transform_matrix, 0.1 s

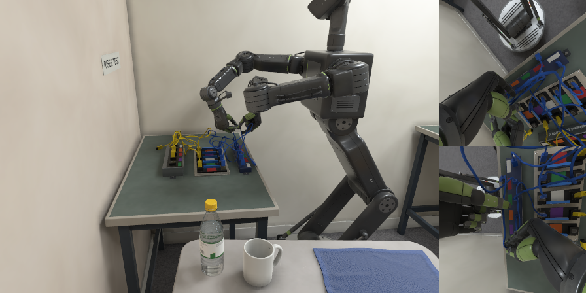R 395 -201 128, -67 -57 -49, 12 56 -82, 0, tips 15 36 125, 24 48 125, 6 50 127, -10 42 56, -22 42 51. L 373 -105 143, 73 -7 -68, 68 14 72, 7, tips 15 -30 124, 15 -62 126, 6 -43 74, -10 -40 66, -22 -39 59. Base. Camera 521 1203 553, -3 -94 -35, -100 4 -1
right matrix: -0.736 0.117 -0.667 0.395 0.602 0.564 -0.565 -0.201 0.310 -0.817 -0.485 0.128; gripper: 0.000; thumb: 0.015 0.036 0.125; index: 0.024 0.048 0.125; middle: 0.006 0.050 0.127; ring: -0.010 0.042 0.056; little: -0.022 0.042 0.051
left matrix: -0.044 0.678 0.733 0.373 0.987 0.141 -0.071 -0.105 -0.152 0.721 -0.676 0.143; gripper: 0.007; thumb: 0.015 -0.030 0.124; index: 0.015 -0.062 0.126; middle: 0.006 -0.043 0.074; ring: -0.010 -0.040 0.066; little: -0.022 -0.039 0.059
base: 0.000 0.000 0.000

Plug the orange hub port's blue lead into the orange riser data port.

right matrix: -0.736 0.117 -0.667 0.395 0.602 0.564 -0.565 -0.200 0.310 -0.818 -0.485 0.128; thumb: 0.017 0.056 0.119; index: 0.022 0.041 0.123; middle: 0.005 0.039 0.121; little: -0.021 0.041 0.052
left matrix: -0.044 0.678 0.734 0.373 0.987 0.141 -0.071 -0.105 -0.152 0.721 -0.676 0.144; gripper: 0.001; thumb: 0.015 -0.034 0.124; index: 0.015 -0.056 0.126; middle: 0.006 -0.044 0.074; little: -0.021 -0.039 0.059
